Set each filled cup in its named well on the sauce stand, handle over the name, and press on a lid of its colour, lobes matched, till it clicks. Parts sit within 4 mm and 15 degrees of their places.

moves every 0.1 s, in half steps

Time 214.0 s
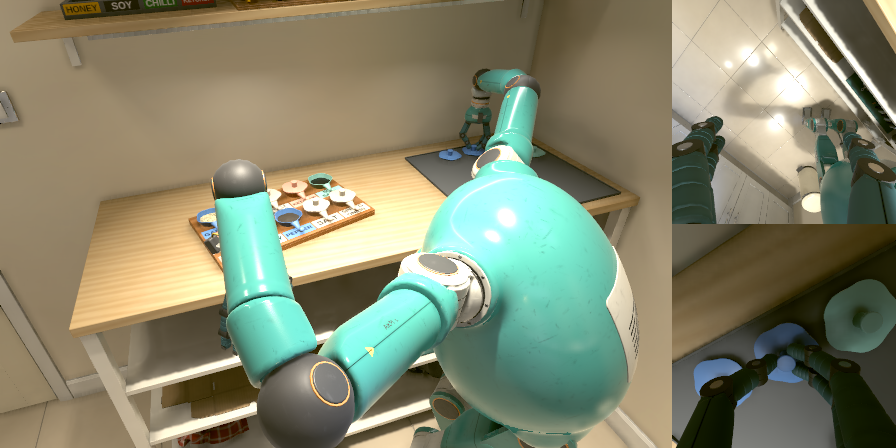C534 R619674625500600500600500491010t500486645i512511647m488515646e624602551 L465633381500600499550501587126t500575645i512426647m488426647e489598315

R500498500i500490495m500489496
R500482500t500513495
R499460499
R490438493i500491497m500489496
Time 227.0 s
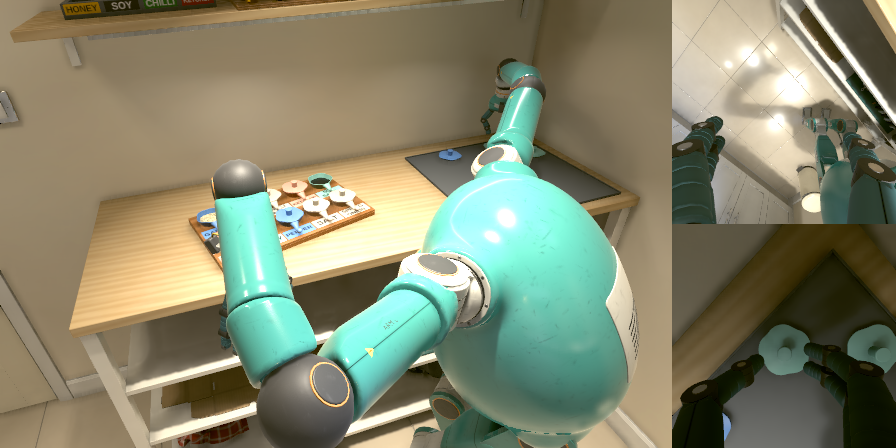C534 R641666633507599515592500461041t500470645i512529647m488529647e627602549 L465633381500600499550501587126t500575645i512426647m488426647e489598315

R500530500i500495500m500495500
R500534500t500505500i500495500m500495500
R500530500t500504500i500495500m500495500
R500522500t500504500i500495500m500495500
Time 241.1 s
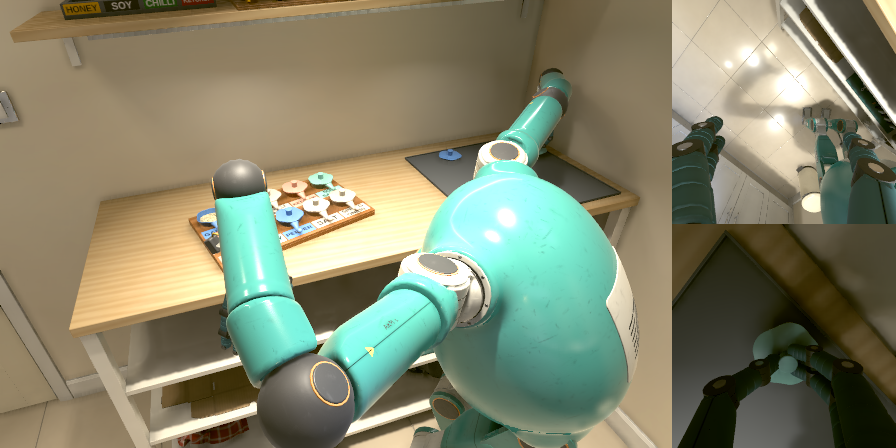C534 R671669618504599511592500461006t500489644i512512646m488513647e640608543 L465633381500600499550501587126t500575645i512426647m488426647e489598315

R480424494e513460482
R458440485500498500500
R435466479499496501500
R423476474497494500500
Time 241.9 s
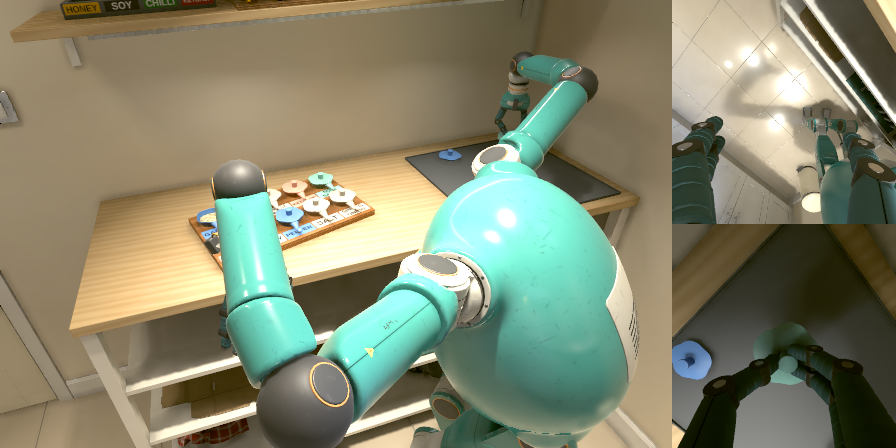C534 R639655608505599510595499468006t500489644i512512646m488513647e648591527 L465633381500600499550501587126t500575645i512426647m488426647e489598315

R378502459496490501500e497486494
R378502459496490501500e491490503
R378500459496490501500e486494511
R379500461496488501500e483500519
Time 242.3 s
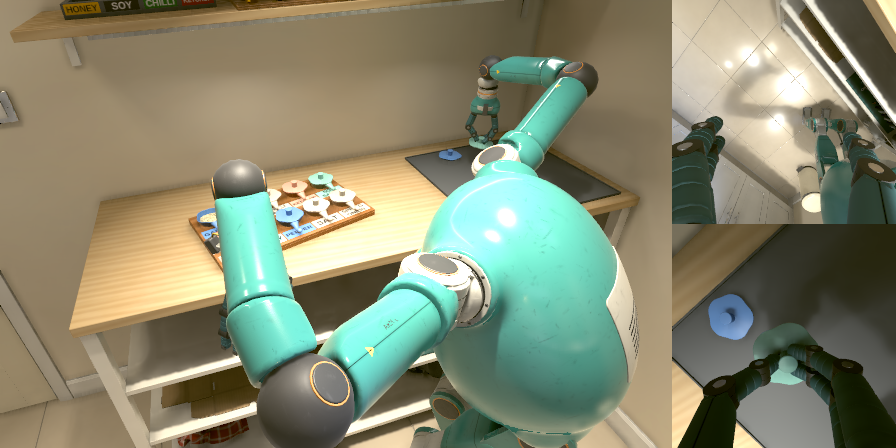C534 R612655599504600509597498475006t500489644i512512646m488513647e646589528 L465633381500600499550501587126t500575645i512426647m488426647e489598315

R379500461496488501500e477504528
R381500459496490501500e471506533
R381502459496490501500e467512540
R378500459496488501500
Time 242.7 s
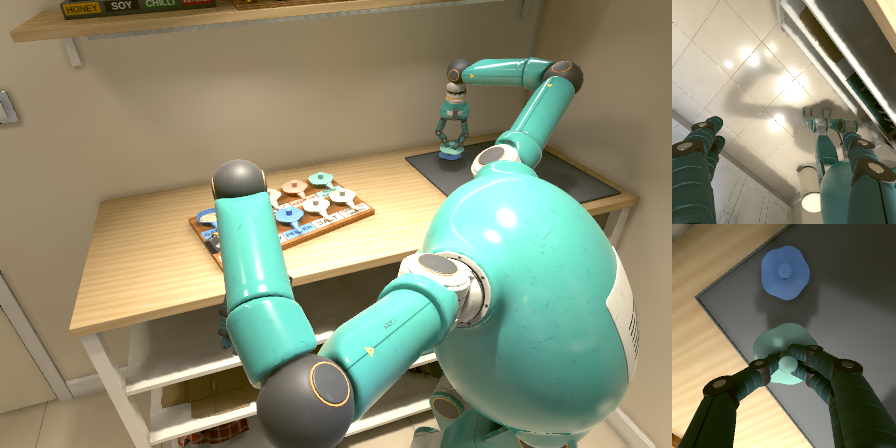C534 R586656590503600507599498483006t500489644i512512646m488513647e640590535 L465633381500600499550501587126t500575645i512426647m488426647e489598315

R379500461496488501500
R381502459497488500500
R379502461497488500500
R379500461497490500500
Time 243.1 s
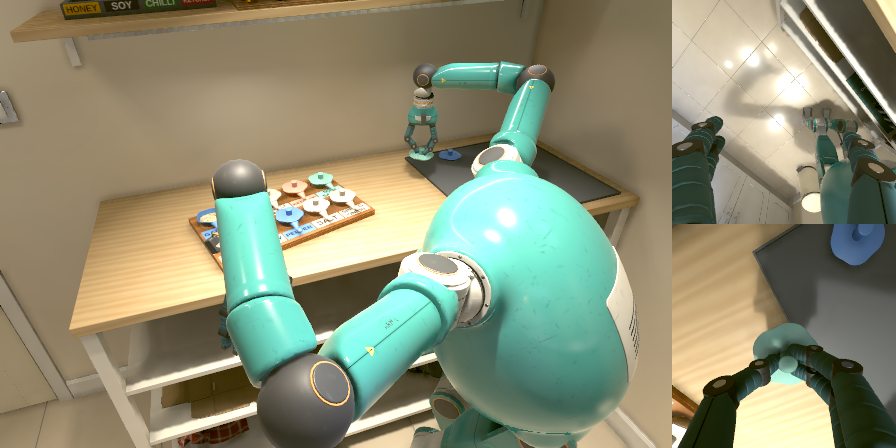C534 R560656581502600505600498492006t500489644i512512646m488513647e627595547 L465633381500600499550501587126t500575645i512426647m488426647e489598315

R379500461496490501500m500487495
R379500461497490503500
R379500461499490501500
R379500461497490500500e388538530
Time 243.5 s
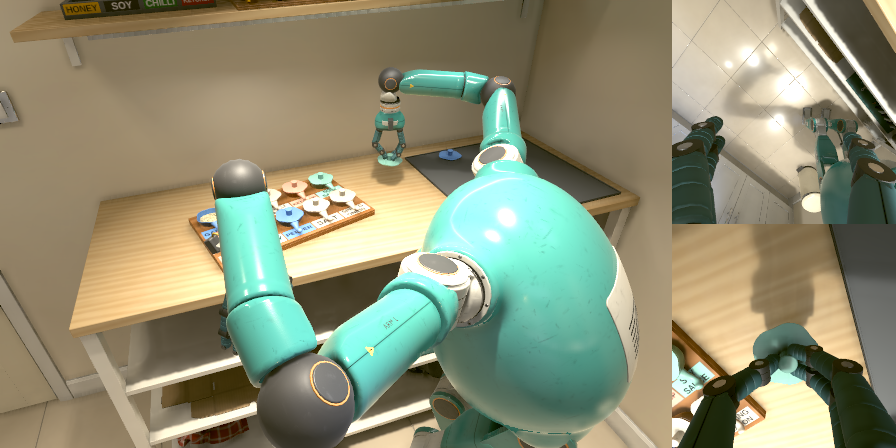C534 R533656572501600503600499499006t500489644i512512646m488513647e606606558 L465633381500600499550501587126t500575645i512426647m488426647e489598315

R379502461497490500500e382530519
R379500461499490501500e384522506
R382502461499492501500e385522496
R390502464499494501500
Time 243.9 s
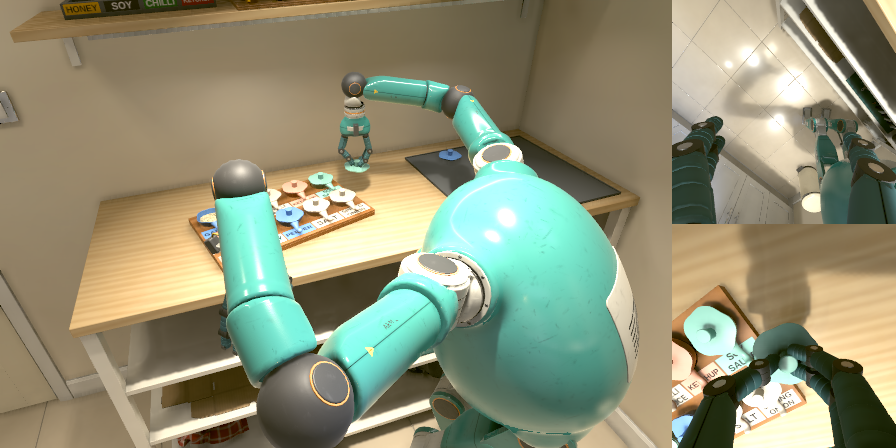C534 R507656564501600501600499506006t500489644i512512646m488513647e580611560 L465633381500600499550501587126t500575645i512426647m488426647e489598315

R406500468500494500500
R423500474500494500500
R445500483
R465500489
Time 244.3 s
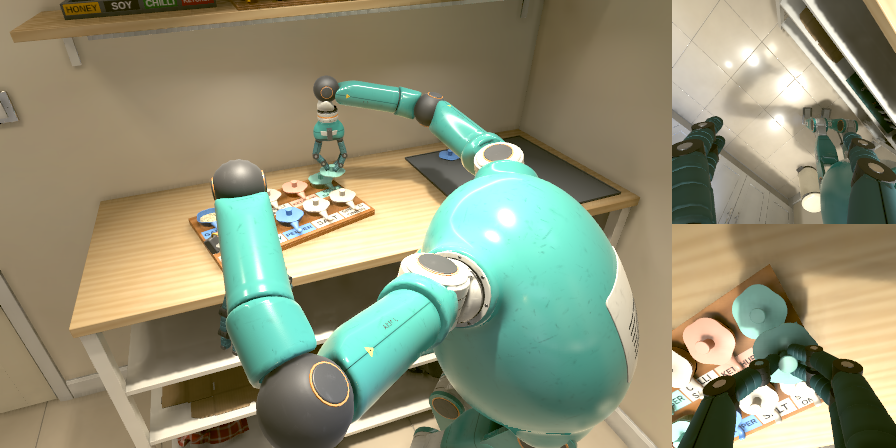C534 R490656558501600500600499510006t500489644i512512646m488513647e563613556 L465633381500600499550501587126t500575645i512426647m488426647e489598315

R483500494
hold
Ri500491497m500486494
hold
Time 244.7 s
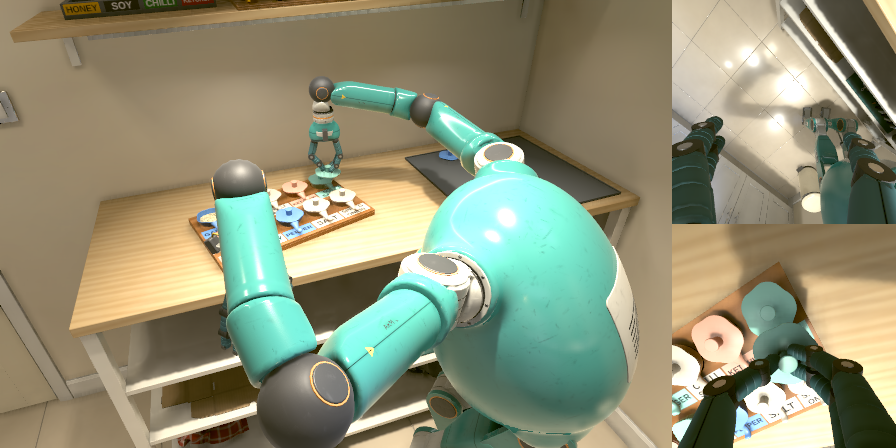C534 R487656557501600501600499510006t500489644i512512646m488513647e560613555 L465633381500600499550501587126t500575645i512426647m488426647e489598315

B501501500
B504504503
B511510508
B519518513
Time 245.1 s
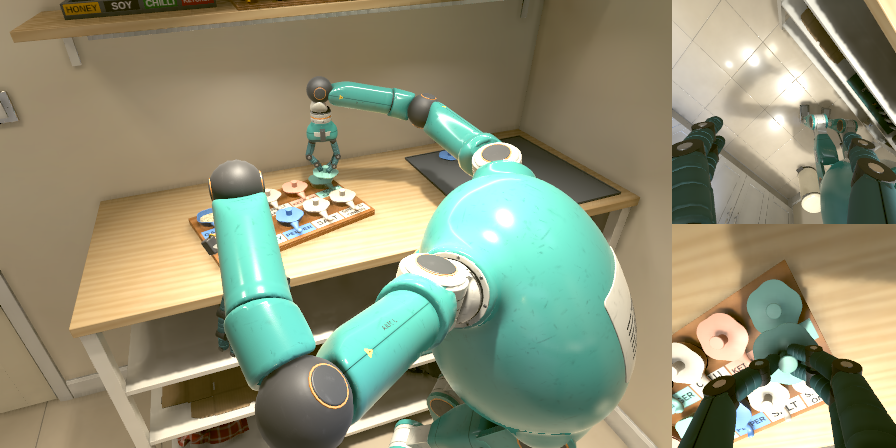C534 R484656556500600501599499511006t500489644i512512646m488513647e557613554 L464632380500600499549501587126t500575645i512426647m488426647e488598313

B526525518
B531530522
B534532524
B535533525
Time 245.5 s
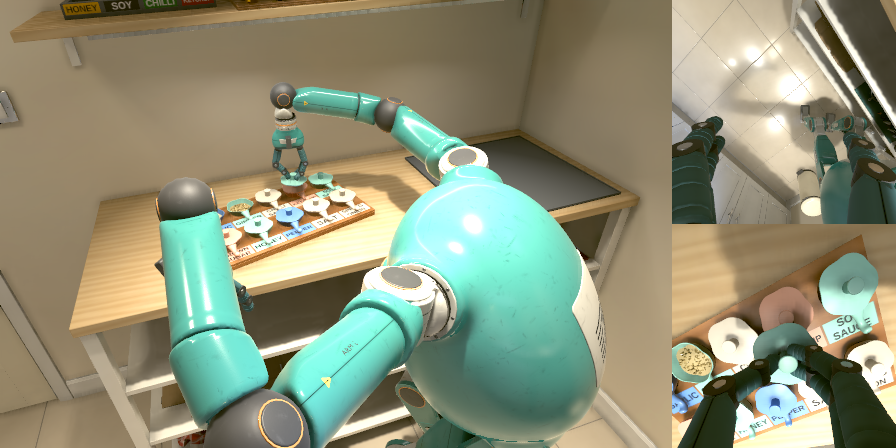C534 R458656545501600501599499517006t500489644i512512646m488513647e531613548 L448633368500600499543501590126t500575645i512426647m488426647e477598303

B535533525
B532531523
B527527519
B521520515
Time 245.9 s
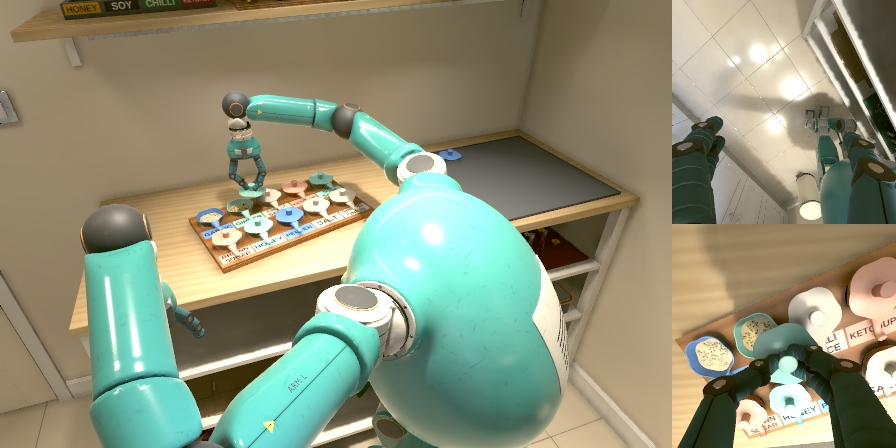C534 R430656531501600501597499524006t500489644i512512646m488513647e503613539 L433633354500600500537500593126t500575645i512426647m488426647e467598291

B514513510
B506506505
hold
hold
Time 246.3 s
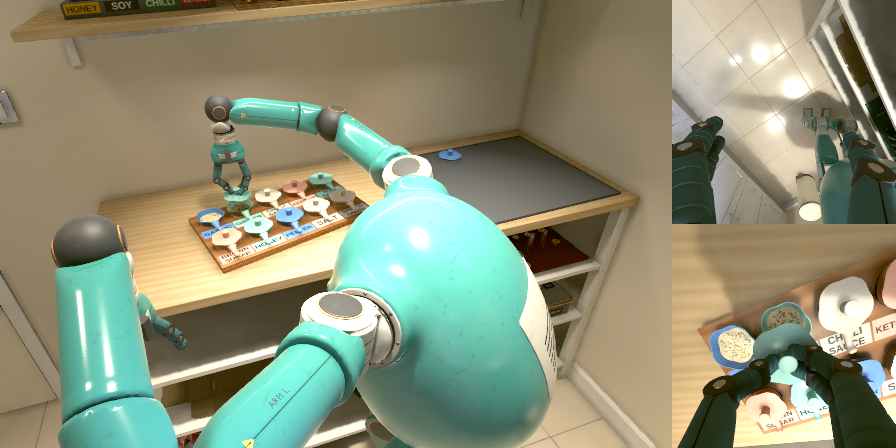C534 R423656527501600501597499526006t500489644i512512646m488513647e496613537 L429633350500600500535500594126t500575645i512426647m488426647e464598288

hold
hold
hold
hold
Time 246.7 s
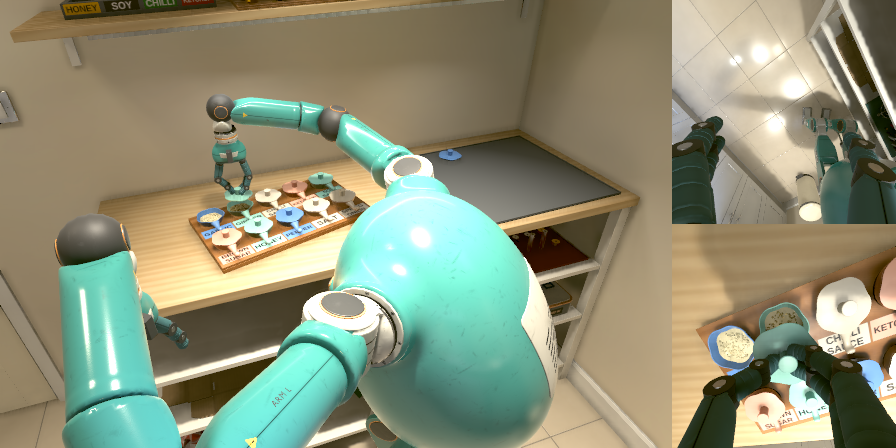C534 R424656527501600501597499525006t500489644i512512646m488513647e496613537 L430633350500600499535501594126t500575645i512426647m488426647e464598288

hold
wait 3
R497508507502500499500
R495516513502502496500
R493522517504502492500
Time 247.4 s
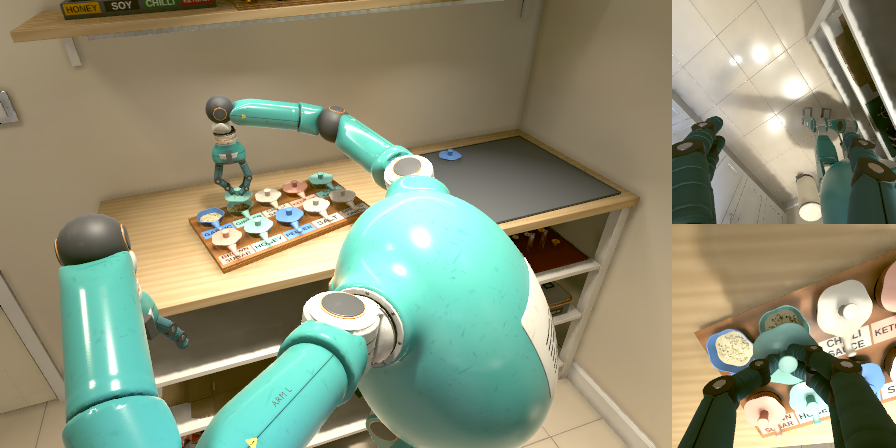C534 R423657528502600502597498525006t500489644i512512646m488513647e495614536 L430633350500600499535501594126t500575645i512426647m488426647e464598288

R491524518504502492500
R492526513504502495500
R495528511504502495500
R497526507503502498500
